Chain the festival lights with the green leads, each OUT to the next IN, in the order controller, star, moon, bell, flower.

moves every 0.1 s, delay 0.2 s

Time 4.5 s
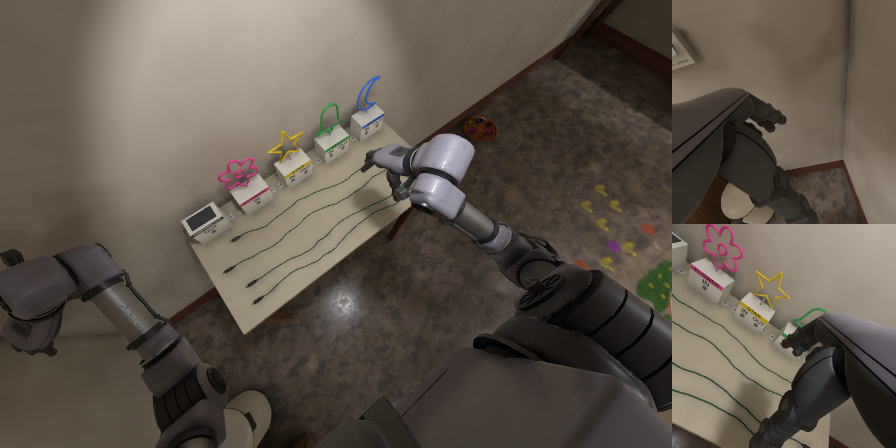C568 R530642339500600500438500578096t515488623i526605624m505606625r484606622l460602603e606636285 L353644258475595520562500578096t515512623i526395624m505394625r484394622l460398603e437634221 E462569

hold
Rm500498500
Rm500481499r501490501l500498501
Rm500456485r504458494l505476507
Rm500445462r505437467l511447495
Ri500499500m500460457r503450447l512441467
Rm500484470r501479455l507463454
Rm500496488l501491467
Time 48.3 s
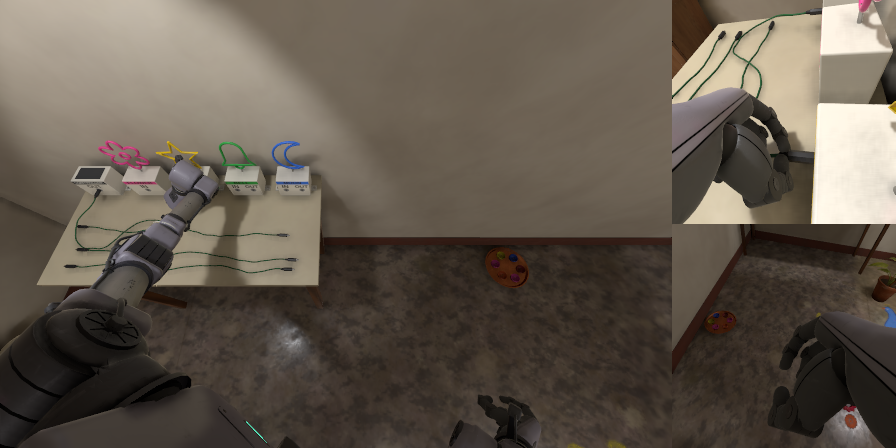C564 R592674228491589544596519480010t516529608i522564610m505543574r489540566l473538560e518649153 L361701378496592539586484548000t514462607i522445609m505456568r489459560l473461554e397628294 E536564

Lt500503501i500497501r500500502
Ll500500501
hold
L501497498
L503493496500501500500
L510487490500504500500
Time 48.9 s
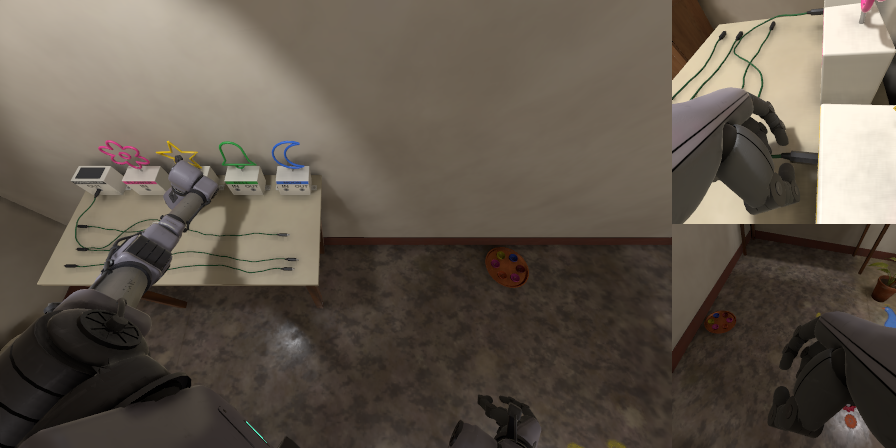C564 R592674228491589544596519480010t516529608i522564610m505543574r489540566l473538560e518649153 L361701378496592539586484548010t515471609i522436610m505456574r489460566l473463559e396628293 E536564

L519484484501509500500
L532483479502517500500
L542486477502524500500
L548490477502529500500
L549493478503530500500
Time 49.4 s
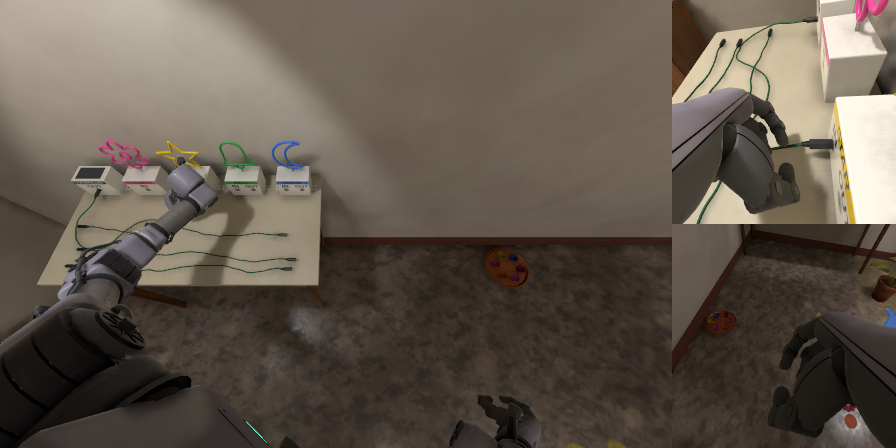C564 R592674228491589544596519480010t516529608i522564610m505543574r489540566l473538560e518649153 L369694372500591541592484536010t515471609i522436610m505456574r489460566l473463559e383624283 E536564

L548496479503529500500
L549497480503530500500
L548499481503530500500
L548500482503530500500
L548501483503530500500
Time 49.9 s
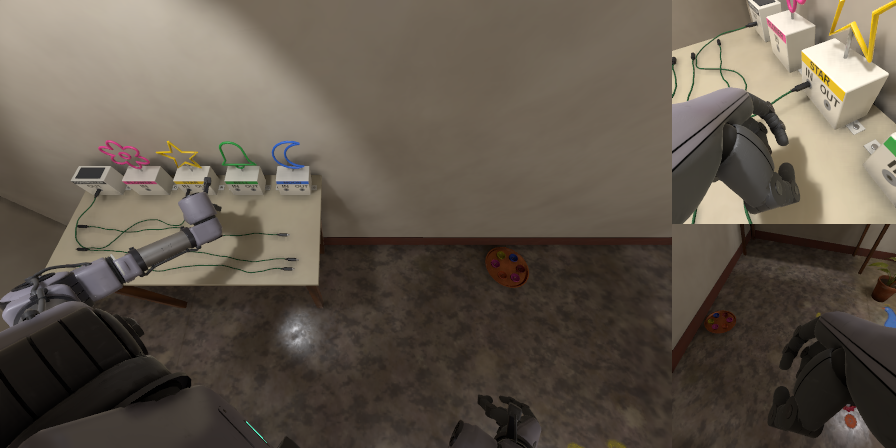C564 R592674228491589544596519480010t516529608i522564610m505543574r489540566l473538560e518649153 L394690361520590540598485486010t515471609i522436610m505456574r489460566l473463559e371618270 E536564

L548502484503529500500
L547504484503529500500
L546505484504530500500
L545506485504530500500
L542507486503529500500
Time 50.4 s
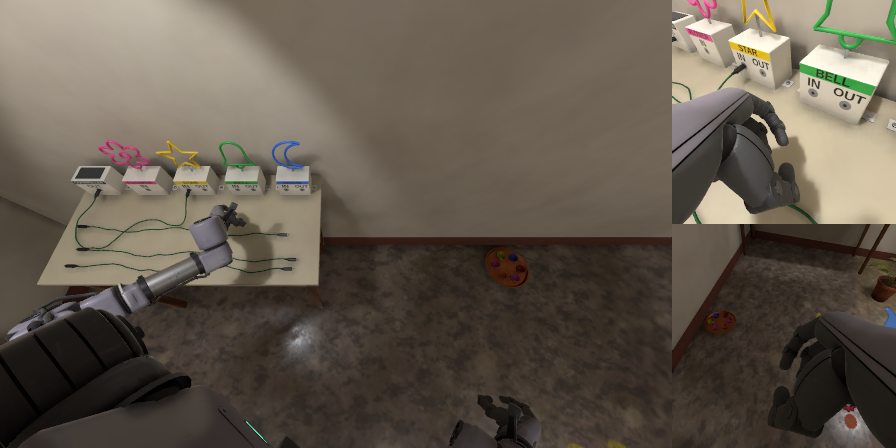C564 R592674228491589544596519480010t516529608i522564610m505543574r489540566l473538560e518649153 L419691352537588529577488438010t515471609i522436610m505456574r489460566l473463559e375626257 E536564

L536508489503526500500
L528509492503522500500
L520510495502516500500
L513510497501510500500
L506507498
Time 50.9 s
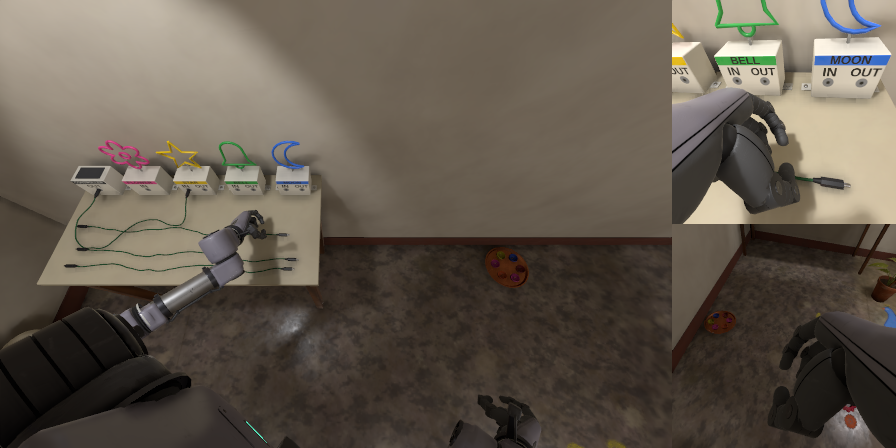C564 R592674228492589544596519480010t516529608i522564610m505543574r489540566l473538560e518649153 L440695345546587514540494408010t515471609i522436610m505456574r489460566l473463559e382634248 E536564

hold
hold
hold
L505505501
L510510502
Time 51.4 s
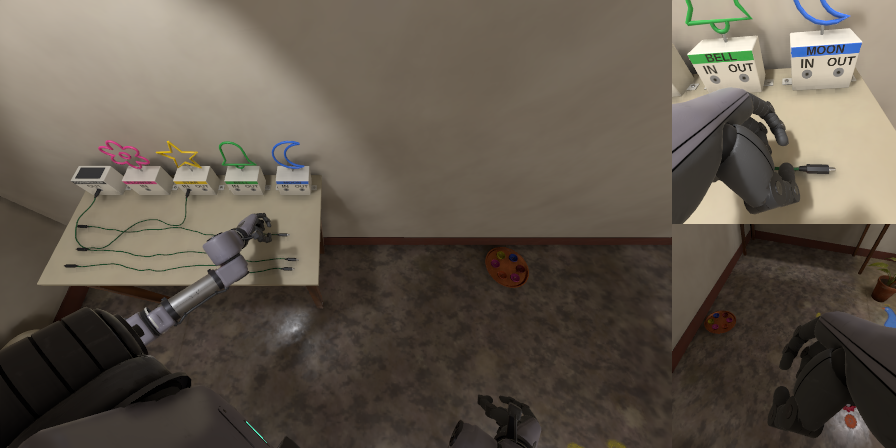C564 R592674228491589544596519480010t516529608i522564610m505543574r489540566l473538560e518649153 L443697344548587511531494405010t515471609i522436610m505456574r489460566l473463559e385636247 E536564

L512516503
L511520503
L507519502
L504516500
L501511500
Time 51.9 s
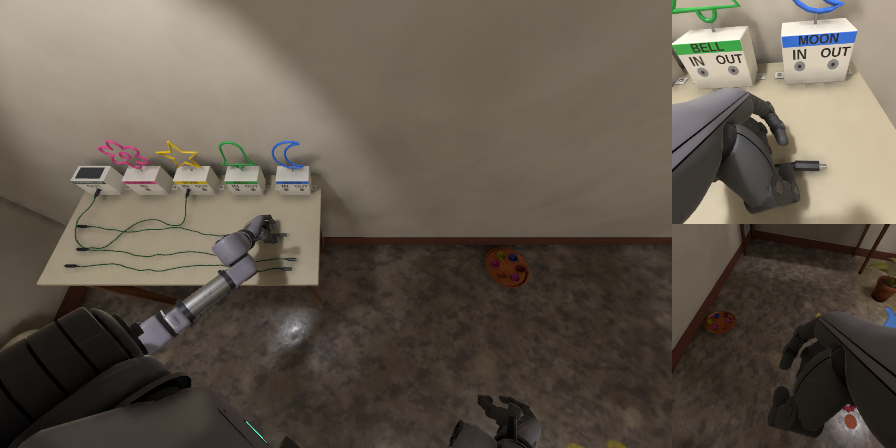C564 R592674228491589544596519480010t516529608i522564610m505543574r489540566l473538560e518649153 L447704345548587511532494405010t515471609i522436610m505456574r489460566l473463559e393642246 E536564

L500508500
hold
hold
hold
Lt500497500i500503500
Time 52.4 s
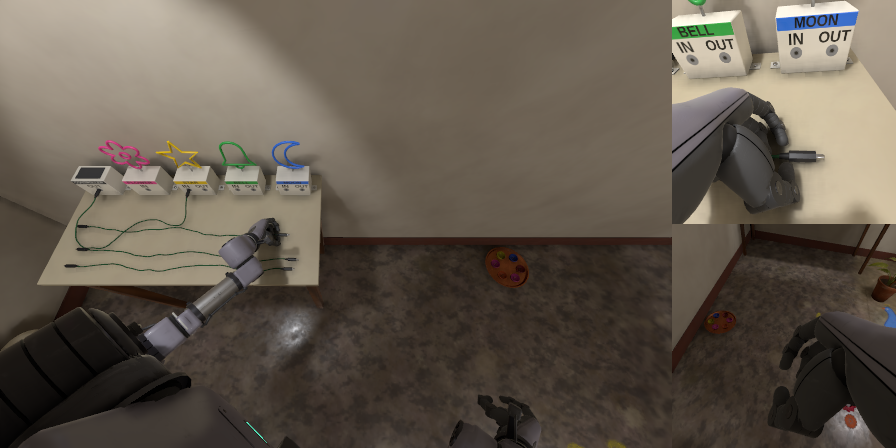C564 R592674228491589544596519480010t516529608i522564610m505543574r489540566l473538560e518649153 L448709345548587511532494405010t516471609i522436610m505456574r489460566l473463559e398644245 E536564

Lt500495500i500505500
Li500505500
Lt500497500i500505500
Lt500498500i500505500
Lt500498500i500505500
Lt500497500i500505500
